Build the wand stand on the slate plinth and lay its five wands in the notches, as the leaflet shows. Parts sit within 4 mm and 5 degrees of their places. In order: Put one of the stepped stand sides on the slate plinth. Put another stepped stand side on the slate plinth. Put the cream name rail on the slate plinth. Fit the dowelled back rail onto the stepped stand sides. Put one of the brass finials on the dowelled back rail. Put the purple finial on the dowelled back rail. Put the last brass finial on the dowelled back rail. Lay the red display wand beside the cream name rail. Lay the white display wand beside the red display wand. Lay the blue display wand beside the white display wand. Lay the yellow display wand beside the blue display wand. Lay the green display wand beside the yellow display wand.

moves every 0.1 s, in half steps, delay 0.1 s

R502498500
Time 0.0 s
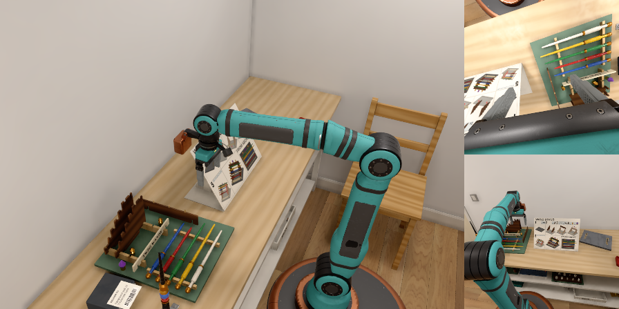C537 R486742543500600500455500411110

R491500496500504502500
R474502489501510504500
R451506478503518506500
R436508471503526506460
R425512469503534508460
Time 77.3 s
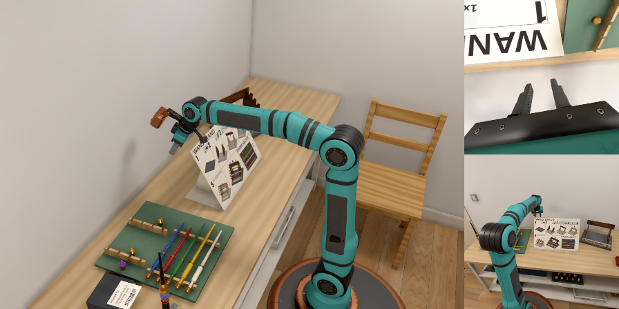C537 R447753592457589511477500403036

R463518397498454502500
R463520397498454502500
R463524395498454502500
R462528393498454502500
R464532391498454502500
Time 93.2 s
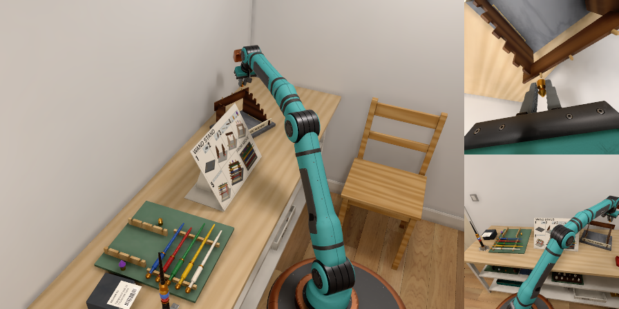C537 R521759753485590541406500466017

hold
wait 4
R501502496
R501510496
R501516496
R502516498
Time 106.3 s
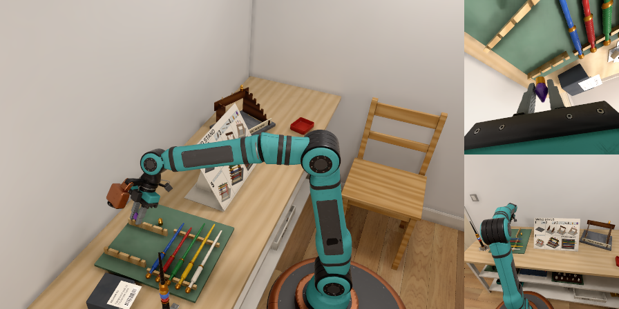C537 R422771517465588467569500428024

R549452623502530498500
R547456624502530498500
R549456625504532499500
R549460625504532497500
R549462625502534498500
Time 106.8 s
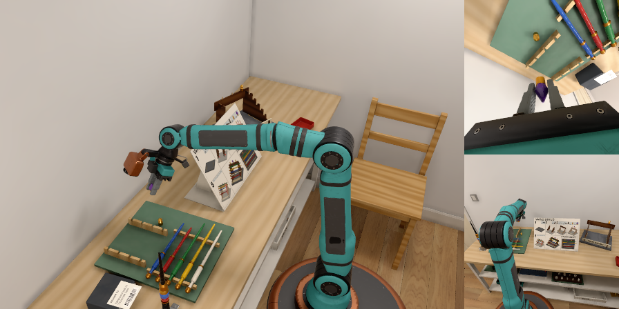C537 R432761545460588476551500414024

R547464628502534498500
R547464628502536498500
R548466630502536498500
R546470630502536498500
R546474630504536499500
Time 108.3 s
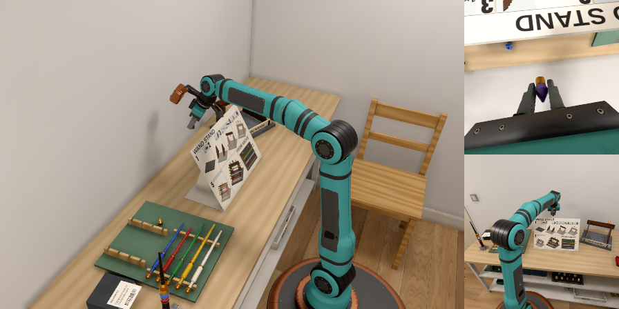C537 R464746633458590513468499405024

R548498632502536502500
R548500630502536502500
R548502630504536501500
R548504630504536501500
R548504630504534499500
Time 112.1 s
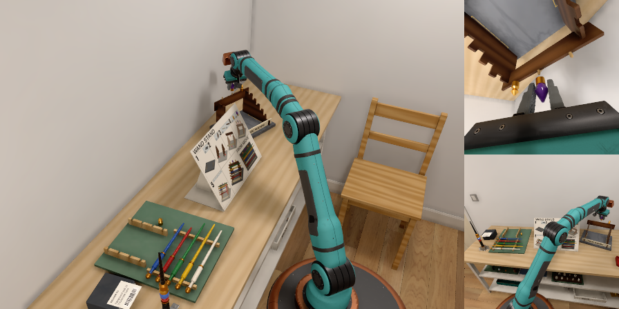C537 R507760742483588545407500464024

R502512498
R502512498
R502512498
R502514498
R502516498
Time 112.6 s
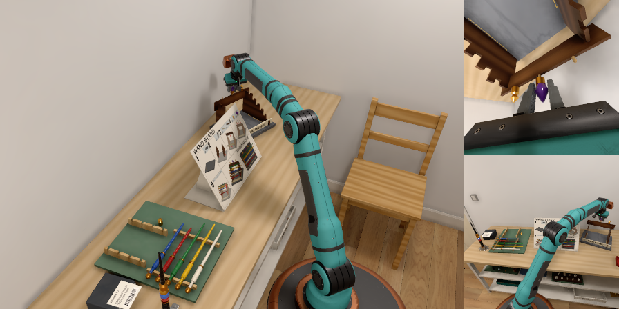C537 R507763742483588545406500465024

R502512498
hold
hold
hold
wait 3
R502498498500500500517
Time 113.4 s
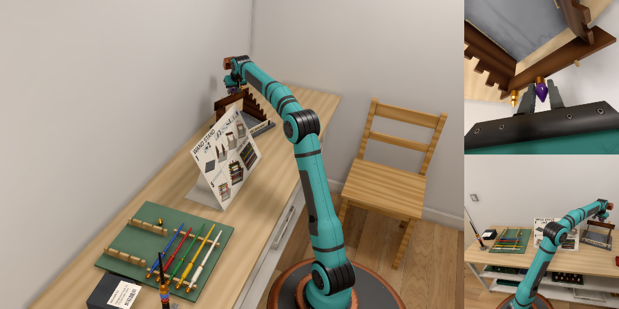C537 R508766742483588545406500465024

hold
hold
hold
R499494496
hold
hold
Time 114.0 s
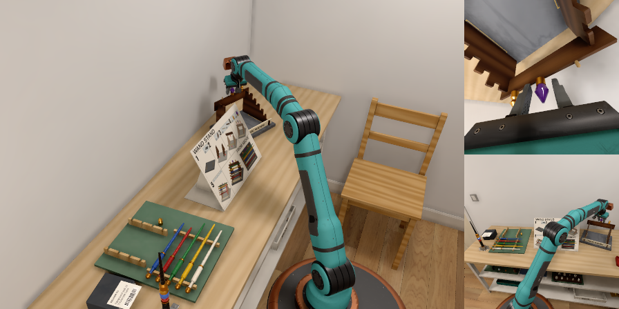C537 R508766742483588545406499465041

hold
R504480489
R508462478
R509440462
R506432444500498500500
R491436418500494500500
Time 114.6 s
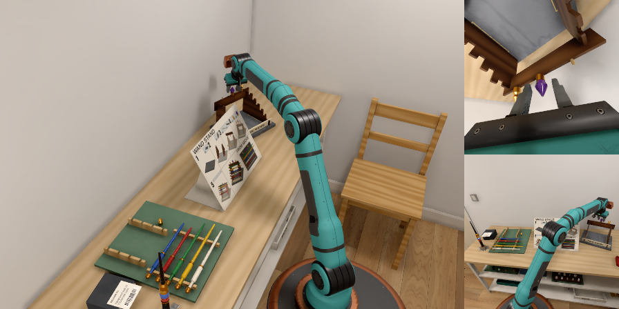C537 R508761739483588545406499465041

R477444396500490500500
R464456380500488500500
R459464375500488500495
R455470374498486498500
R453472374498484498500
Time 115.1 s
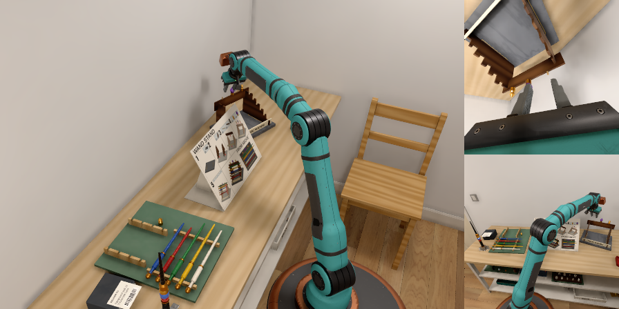C537 R503749717480587544409500458036

R451474375498484498500
R451474375498484500500
R449476375498482500500
R449478375498482500500
R447480375498482498500
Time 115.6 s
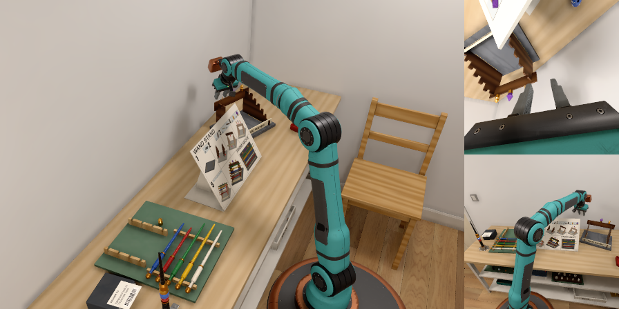C537 R492744690475588540415500447036

R447482375498482498500
R445484376498480500500
R445486374498480500500
R443486374498478500500
R443488374498478500500
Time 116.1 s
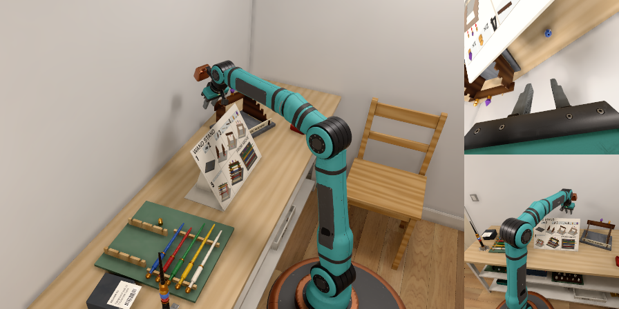C537 R480741662470589536424500436036

R443492376498478500500
R443494376498480500500
R441496377498480500500
R441498375500478500500
R443502374500478500500
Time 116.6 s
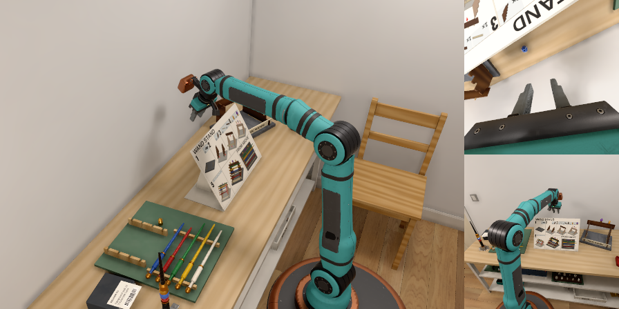C537 R466740634465589530435500424036

R445506376500478502500
R445510376498480502500
R445516376498480502500
R447522375498480500500
R451526377500480500500
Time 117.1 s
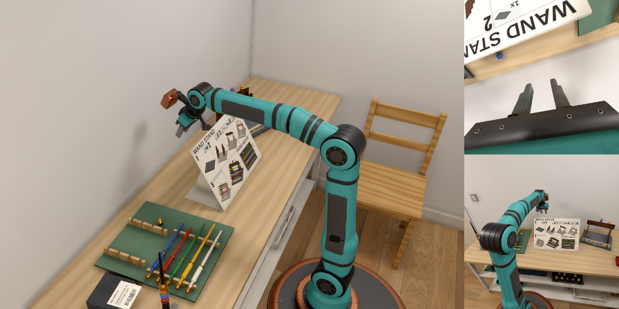C537 R453742606461589524448500414036

R456534378500480502500
R460540379498480502500
R466550380498482502500
R473558383498482500500
R482568387498482500500
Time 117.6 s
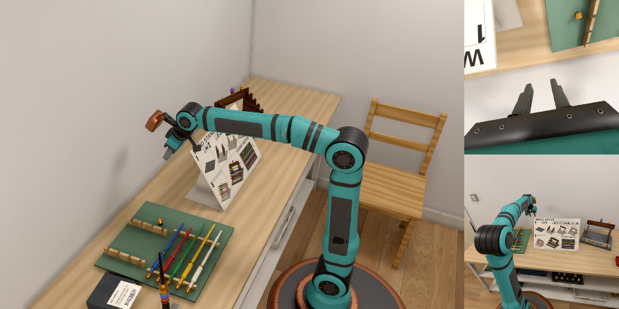C537 R443750579457589518462500408036

R491576392498484500500
R500584398498484500500
R509590403500486500500
R515596414500486500500
R519598425500488500500
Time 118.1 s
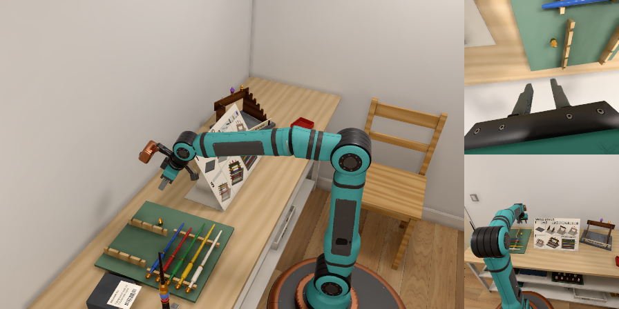C537 R441768555455589512474500403036

R516590444498490500500
R509578460498492500500
R500560480
R493542493
R494522499
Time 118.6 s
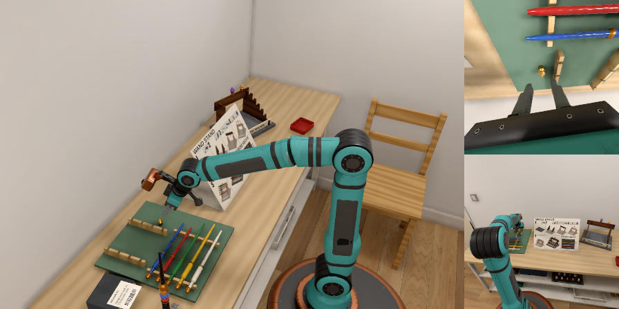C537 R443788542455589509481500402036

hold
hold
hold
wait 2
R503498504
hold
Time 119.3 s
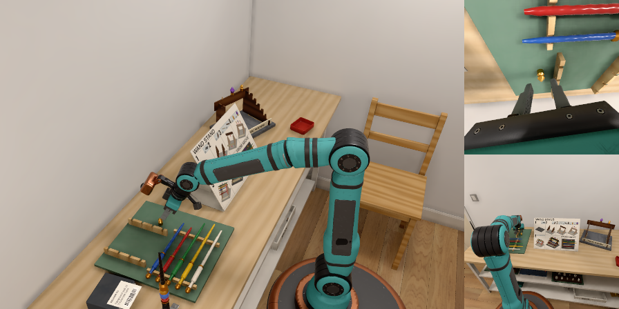C537 R442791542455589509481500402036

hold
hold
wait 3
R492514501
R484532503
R475550507
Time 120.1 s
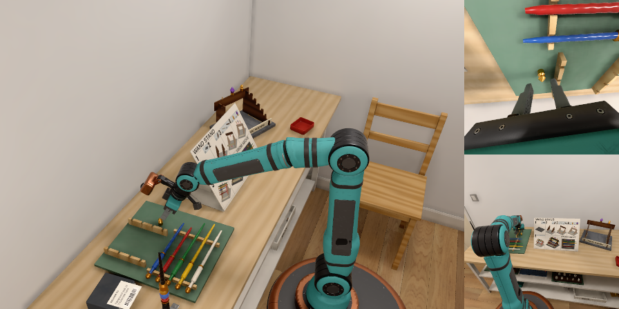C537 R442792543455589509481500402036

R473554507
R477546506
R482536503500500500500
R492520501
hold
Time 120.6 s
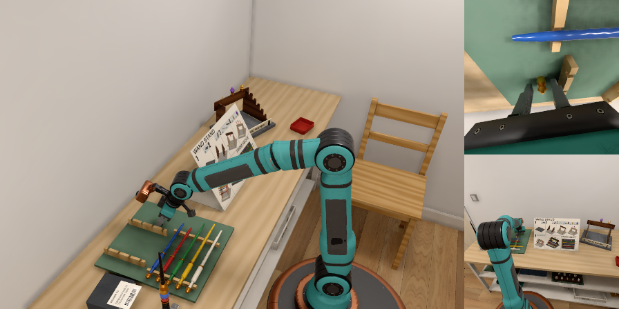C537 R436803544455589509481500402036

hold
hold
R508484499
R516468497
R526448495
R533436494
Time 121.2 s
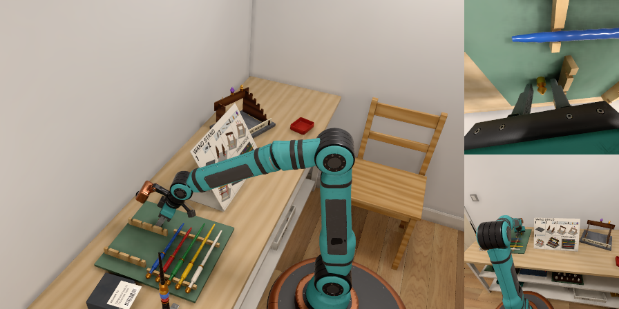C537 R437802544455589509481500402036

R535434494
R531438494
R524450496
R518464497
R512478498
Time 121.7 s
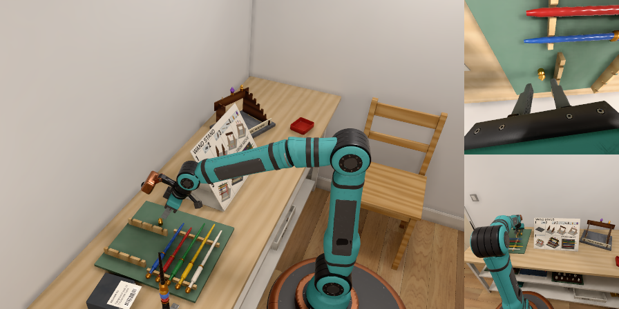C537 R443789543455589509481500402036

hold
hold
hold
hold
R494514503
R485530505
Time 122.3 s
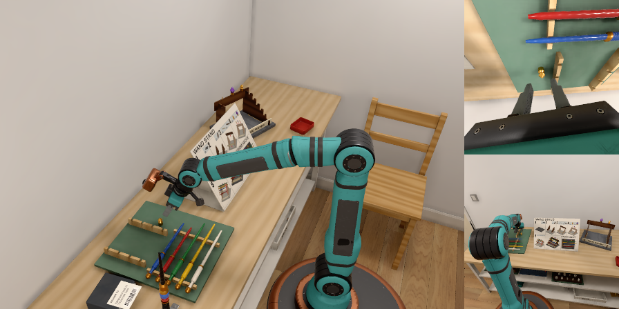C537 R445786542455589509481500402036

R477548506
R472554505
R472554505
R472554505
R478544504
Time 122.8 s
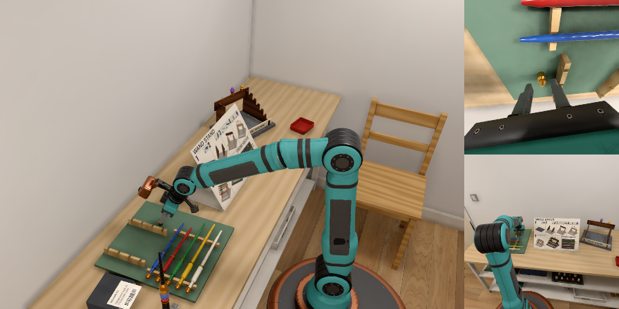C537 R439797544455589509481500402036

R484534503
R492518501
hold
hold
hold
